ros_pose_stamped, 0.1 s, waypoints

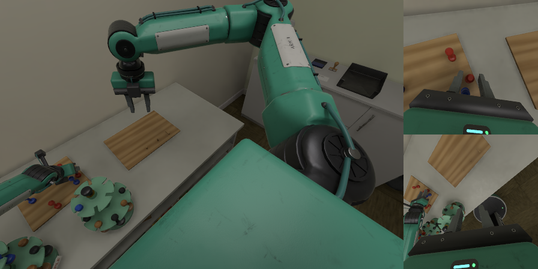R 545 -209 401, 7 8 -99, -55 -83 -11, 39. L 791 116 67, 53 -22 -82, -39 -92 0, 37. Base. Camera 110 -56 772, 44 -45 -78, -71 -70 0
right_pose: {position: {x: 0.5450, y: -0.2085, z: 0.4009}, orientation: {x: -0.955, y: 0.291, z: -0.022, w: 0.050}}
right_gripper: {position: 0.0388}
left_pose: {position: {x: 0.7910, y: 0.1159, z: 0.0671}, orientation: {x: 0.934, y: -0.188, z: 0.297, w: 0.060}}
left_gripper: {position: 0.0373}
base: {forward: 0.0000, left: 0.0000, turn_left: 0.000}

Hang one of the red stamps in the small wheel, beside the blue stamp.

right_pose: {position: {x: 0.5451, y: -0.2082, z: 0.4008}, orientation: {x: -0.954, y: 0.294, z: -0.021, w: 0.049}}
left_pose: {position: {x: 0.7905, y: 0.1160, z: 0.0681}, orientation: {x: 0.933, y: -0.188, z: 0.299, w: 0.059}}
left_gripper: {position: 0.0153}
base: {forward: 0.0001, left: 0.0003, turn_left: 0.000}
